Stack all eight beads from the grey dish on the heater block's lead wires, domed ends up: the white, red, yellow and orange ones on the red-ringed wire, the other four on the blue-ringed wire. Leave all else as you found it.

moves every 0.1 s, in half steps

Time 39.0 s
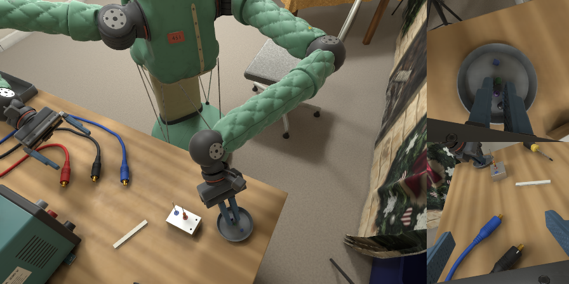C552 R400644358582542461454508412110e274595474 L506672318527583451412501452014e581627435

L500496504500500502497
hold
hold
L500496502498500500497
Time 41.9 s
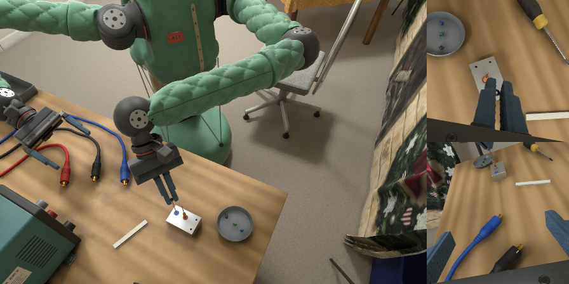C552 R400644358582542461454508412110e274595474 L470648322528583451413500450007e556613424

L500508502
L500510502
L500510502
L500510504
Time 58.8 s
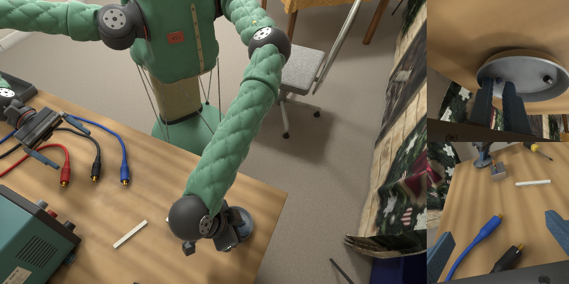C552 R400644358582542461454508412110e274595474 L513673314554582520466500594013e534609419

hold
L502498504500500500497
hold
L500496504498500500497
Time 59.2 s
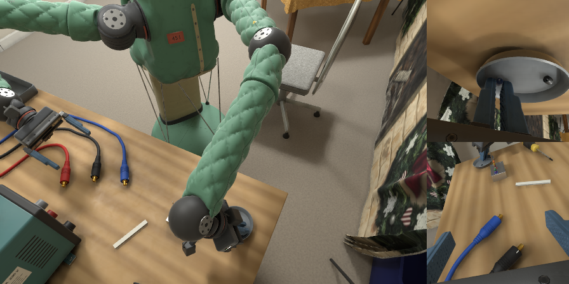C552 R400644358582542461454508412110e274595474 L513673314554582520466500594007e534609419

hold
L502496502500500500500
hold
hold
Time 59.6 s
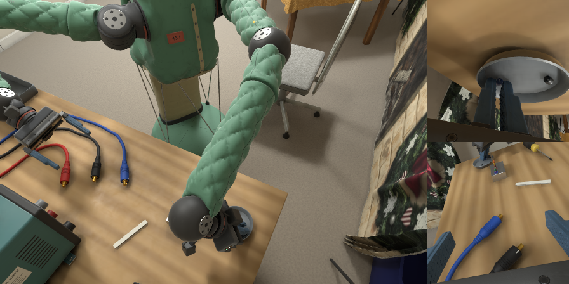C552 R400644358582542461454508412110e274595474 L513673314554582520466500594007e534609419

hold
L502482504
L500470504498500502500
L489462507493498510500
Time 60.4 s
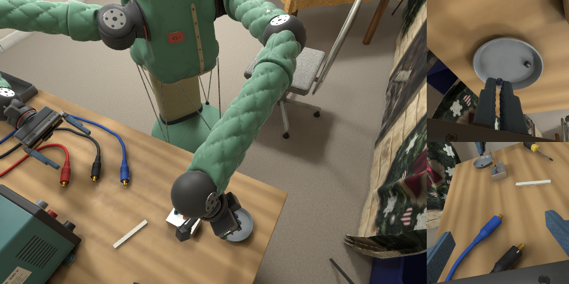C552 R400644358582542461454508412110e274595474 L507663315535593511462504592007e544603422

L463474511482494533500
L465474512482494533500
L463474511482494533500
L467476510482494533500e541510513
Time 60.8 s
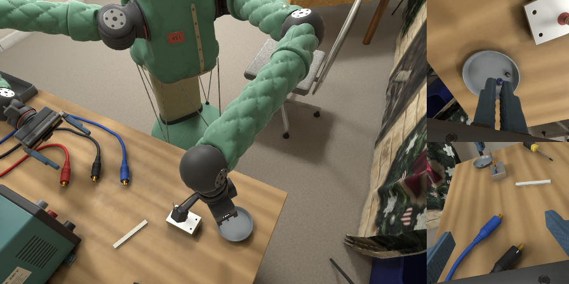C552 R400644358582542461454508412110e274595474 L499658317513599499456507590007e557601426

L465478510482494533500
L465478512481494535500
L463478511481494535500
L465478512482494533500
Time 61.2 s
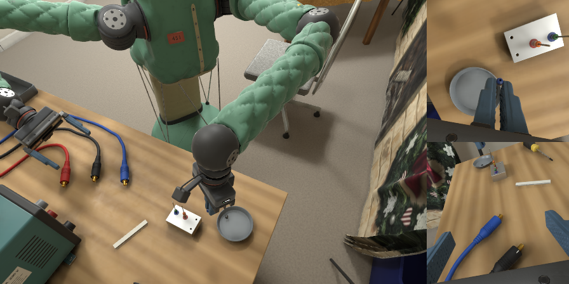C552 R400644358582542461454508412110e274595474 L492654319490598486451508587007e568603431

L465478512482494533500
L465480512482494533500
L465482512482494533500
L465480510482494533500
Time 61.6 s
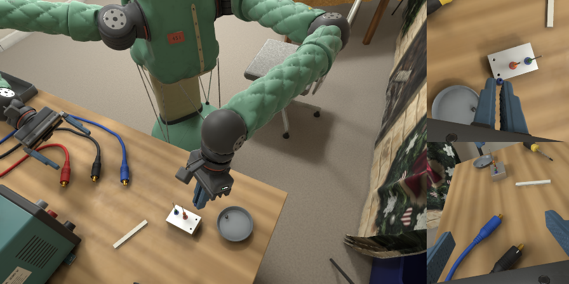C552 R400644358582542461454508412110e274595474 L484650321469591472445507583007e578609435

L465482510482494533500
L465484512482494533500
L465486512482494533500
L465486512482494533500
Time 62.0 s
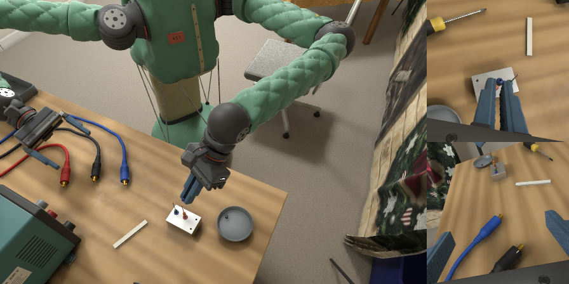C552 R400644358582542461454508412110e274595474 L476647322451577459440504580007e586618439

L465488512482494533500
L469492510484496531500
L475496508486496525500e510544505
L483504507491498517500
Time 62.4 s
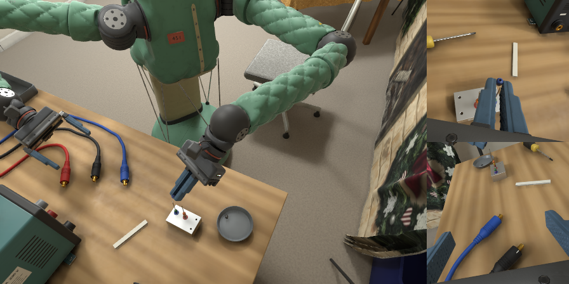C552 R400644358582542461454508412110e274595474 L471647324439561449437501577007e591627442

L487506507493498512500
L494506506
L498502504498500502500
hold
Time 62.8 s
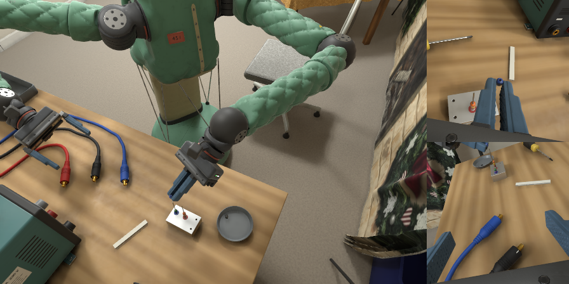C552 R400644358582542461454508412110e274595474 L469648324437557448436500577007e592630442

hold
L502502502
L502508502
L502516502
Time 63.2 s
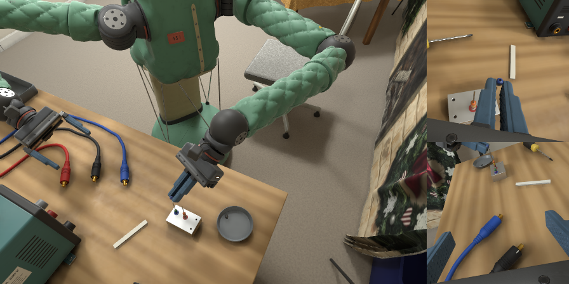C552 R400644358582542461454508412110e274595474 L469650324437557448436500577007e592631442

L500520504
L500518504
L502512502
L502512502
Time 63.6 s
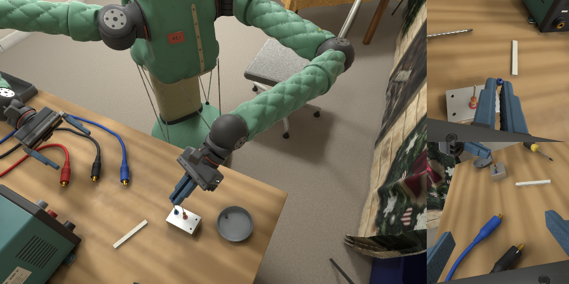C552 R400644358582542461454508412110e274595474 L469654324437557448436500577007e593633442

L500514502
L500526504
L502538504
L502534502
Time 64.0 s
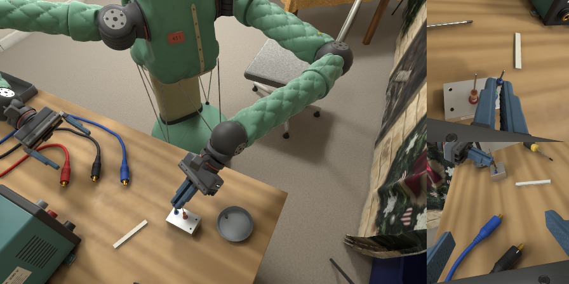C552 R400644358582542461454508412110e274595474 L469661324437557448436500577007e593637443

L502524502
L500512502
hold
hold
hold
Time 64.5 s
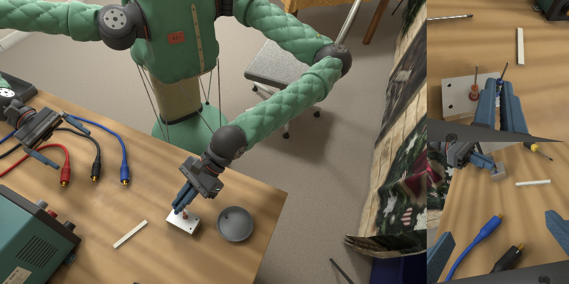C552 R400644358582542461454508412110e274595474 L469663324437557448436500577007e593639443

L502496504500500500507
hold
hold
L500496502
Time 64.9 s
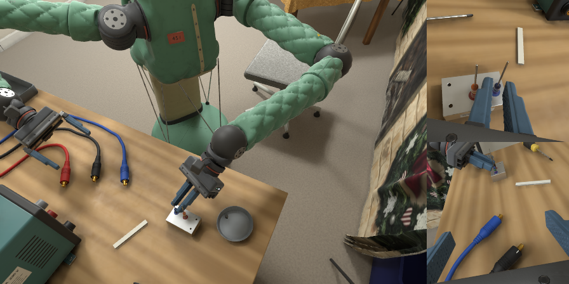C552 R400644358582542461454508412110e274595474 L469663324437557448436500577014e593639443

hold
hold
hold
hold
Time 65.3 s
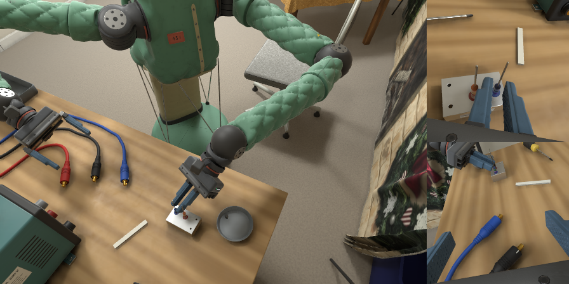C552 R400644358582542461454508412110e274595474 L469663324437557448436500577014e593639443

L502492502
L502472502
L500448502
L500424504
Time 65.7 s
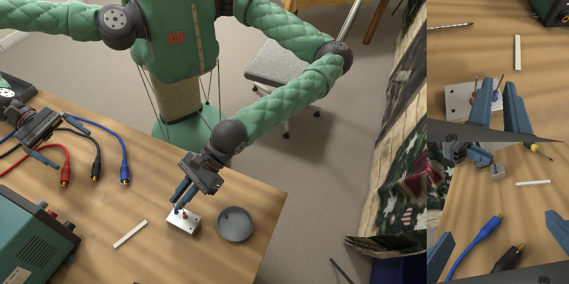C552 R400644358582542461454508412110e274595474 L469657324437558448436500577014e593636443

L500416504e491458491
L506434502496508494500
L510468503491516485500
L514490501489522481500
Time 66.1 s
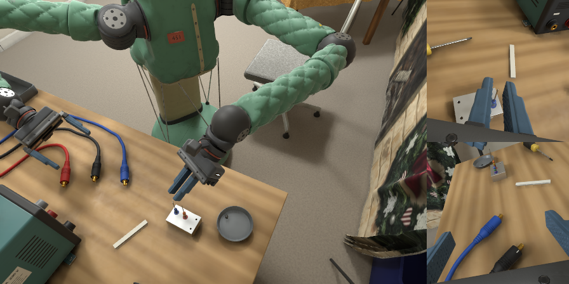C552 R400644358582542461454508412110e274595474 L471646324437560450443507582014e592629442

L516494499487526479500
L516498501488528477500
L516500503486528477500
L518502501486528477500
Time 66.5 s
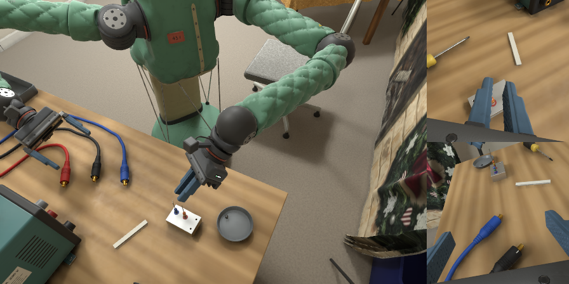C552 R400644358582542461454508412110e274595474 L474646324438566457463524590014e591629441

L518504501488526477500
L516502499488526477500
L516502499488526477500
L516504501488526477500
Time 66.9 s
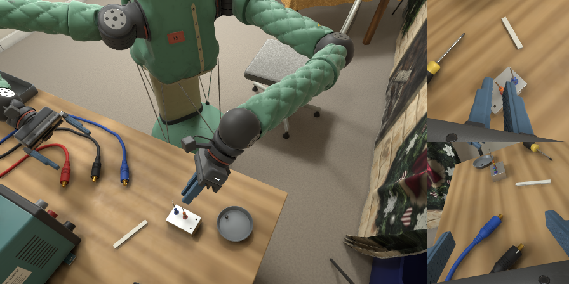C552 R400644358582542461454508412110e274595474 L477648323442572462486536592014e589628440

L518504501486526477500
L518506501486528477500
L518506501488528477500
L516506501488526477500
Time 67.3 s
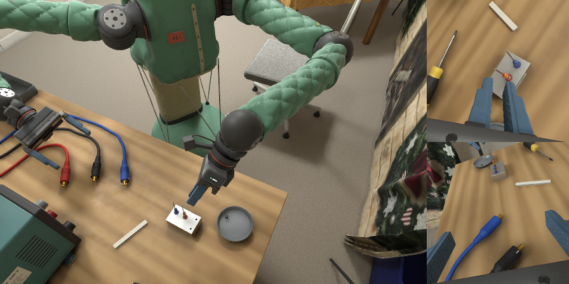C552 R400644358582542461454508412110e274595474 L481650323447578466511545588014e588626439

L516506501486526475500
L516506501488526477500
L518506501488528477500
L518506501488526477500
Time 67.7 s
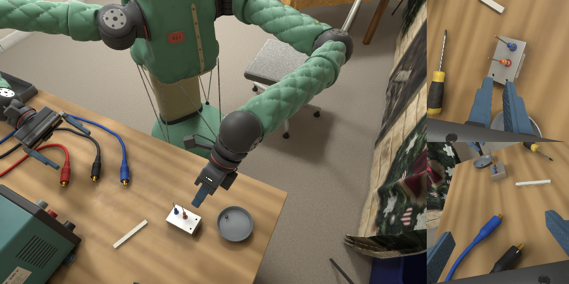C552 R400644358582542461454508412110e274595474 L484652322455583468536550579014e587624439

L518506501488526477500
L516506501486526477500
L516508501486526477500
L518508499488526477500
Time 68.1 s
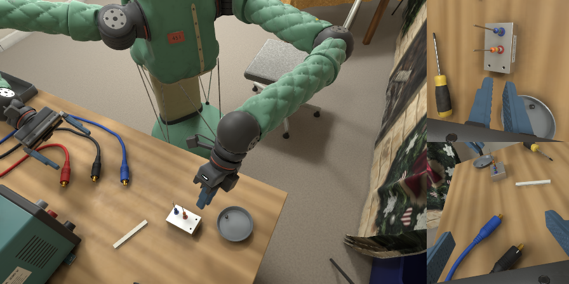C552 R400644358582542461454508412110e274595474 L488654322463587468558549565014e587621438

L518508499488528477500
L518510501488528477500
L518510501486526477500
L518508501486526477500
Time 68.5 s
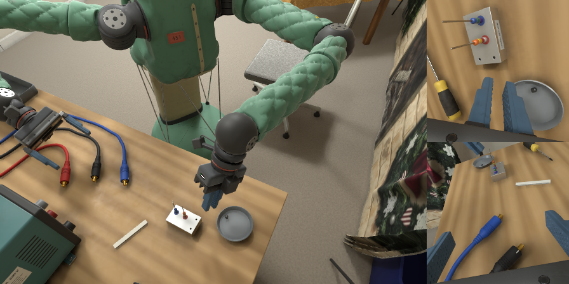C552 R400644358582542461454508412110e274595474 L491657321471589466577543547014e586619439

L516508501486528475500
L516510501488528475500
L516510501488526477500
L518510501488526477500
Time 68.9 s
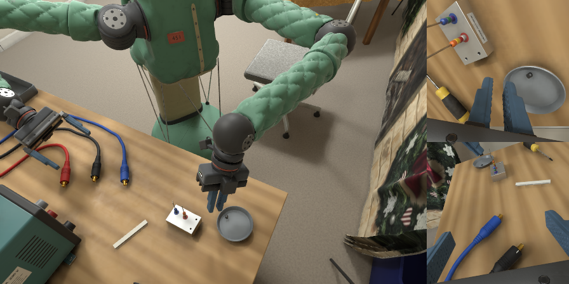C552 R400644358582542461454508412110e274595474 L495660321480590462591531526014e587617439

L518512501486526477500
L516514501486526477500
L516514501488528477500
L516514501488528477500
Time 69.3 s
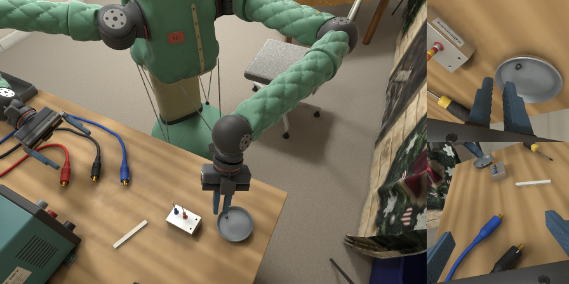C552 R400644358582542461454508412110e274595474 L498663321487589457599517505014e588615440

L518514501488526477500
L516514501487522481500
L514514501489520483500
L510514501493514487500
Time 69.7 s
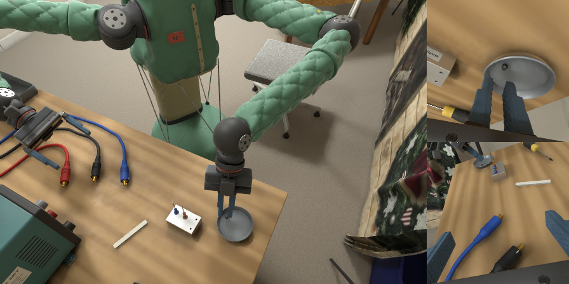C552 R400644358582542461454508412110e274595474 L501667320492587451599503488014e590615442

L506512502497510492500
L502508502
hold
hold
hold
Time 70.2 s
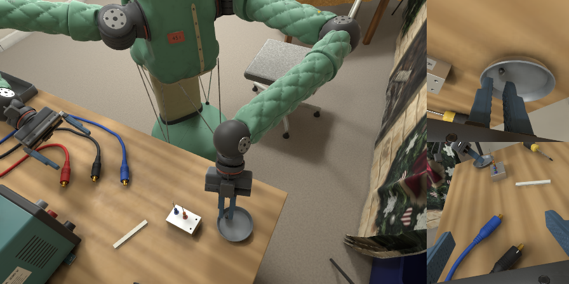C552 R400644358582542461454508412110e274595474 L502669320492587451599500485014e590615442

L504506502498500500500
L506516502e496512496
L508518501e494508496
L508510501e492506493
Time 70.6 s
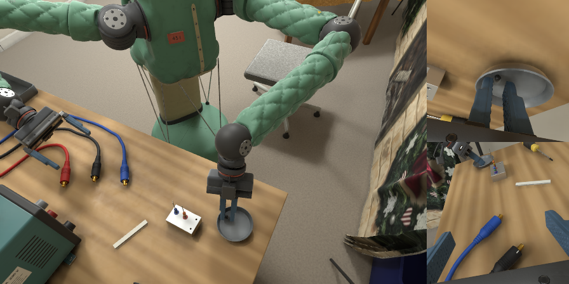C552 R400644358582542461454508412110e274595474 L503672320492586450599500485014e591616442

Le494514494
hold
hold
L500498502500500500497
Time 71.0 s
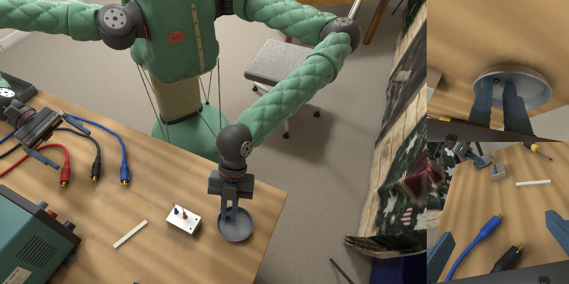C552 R400644358582542461454508412110e274595474 L503673320493587450599500485014e591617442

hold
hold
L502496504500500500497
hold
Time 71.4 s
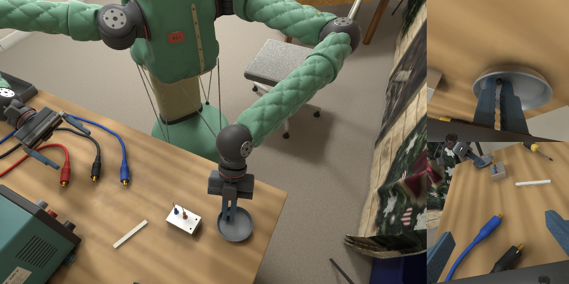C552 R400644358582542461454508412110e274595474 L503673320493587451599500485008e591617442

L500496502500500500497
hold
hold
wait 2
L502482502
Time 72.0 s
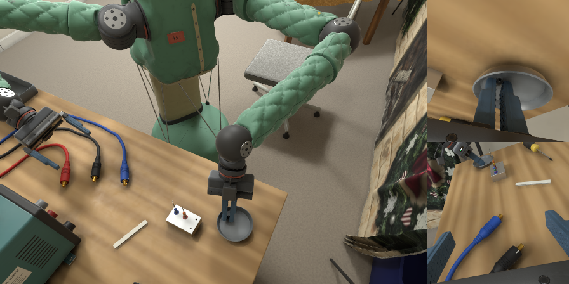C552 R400644358582542461454508412110e274595474 L503673320493587451599500485007e591617442

L500470504500498502500
L496464504503490508500
L490470503509484515500
L486474503511478521500
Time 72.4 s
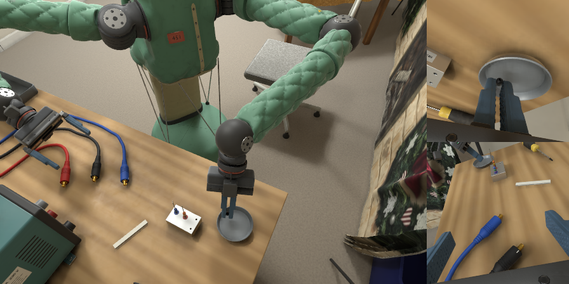C552 R400644358582542461454508412110e274595474 L502667320491588453599506491007e590615442

L484478505512476523500
L484478505514474525500
L484480505514474525500
L486480505512474525500
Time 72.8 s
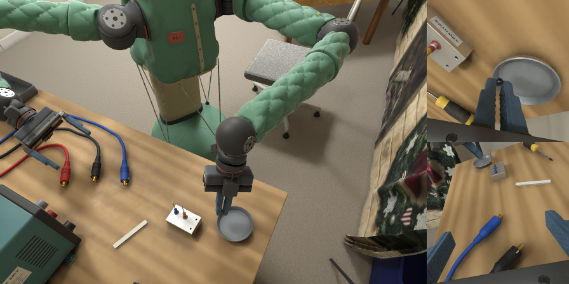C552 R400644358582542461454508412110e274595474 L498663321483590459597523511007e589617440

L486482505512474525500
L484482505514474525500
L482482505514474525500
L484482505512476523500
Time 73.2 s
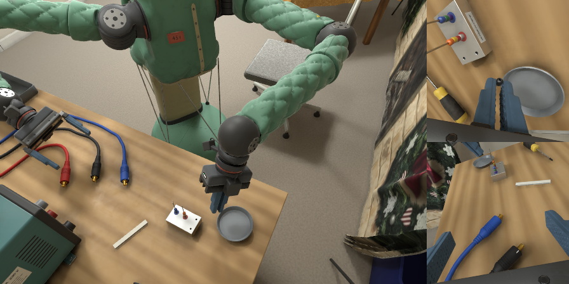C552 R400644358582542461454508412110e274595474 L495660321474590464587537532007e588619440

L484482505512476523500
L484484505512474525500
L482484505514474525500
L484484505514474525500
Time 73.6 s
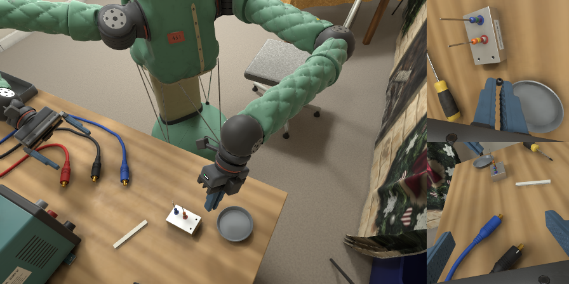C552 R400644358582542461454508412110e274595474 L491657321465588467572547551007e588622439

L484484505514474525500
L486484503512474525500
L484484503512476525500
L484486505512474525500e494512496
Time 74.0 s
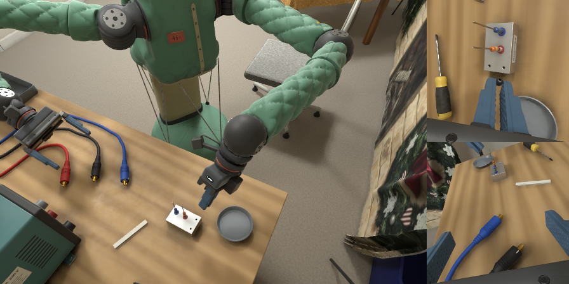C552 R400644358582542461454508412110e274595474 L488654322456584469551552568007e588625439

Re501506486 L484484505514474525500e494512496
L484482505514474525500
L484482505512474525500
L483490507512474523500
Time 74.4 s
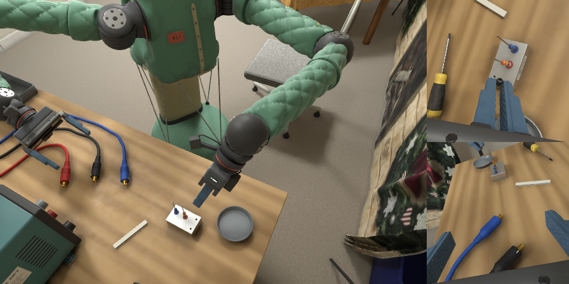C552 R400644358582542461454508412110e274595474 L484652322447578467527552581007e589627440

L484486505512476525500
L484486505514474525500
L486488505514474525500
L484486505512474525500
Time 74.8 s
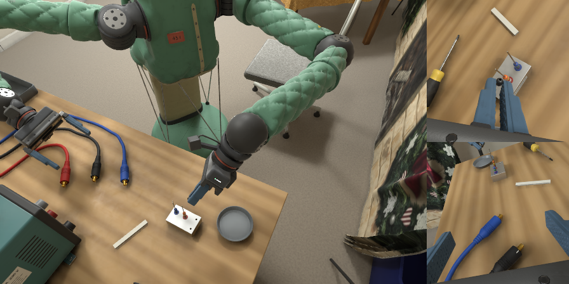C552 R400644358582542461454508412110e274595474 L480650323440572464502546589007e590630441

L484486505512476525500
L482486505514474525500
L484488505514474525500
L484490505512474525500
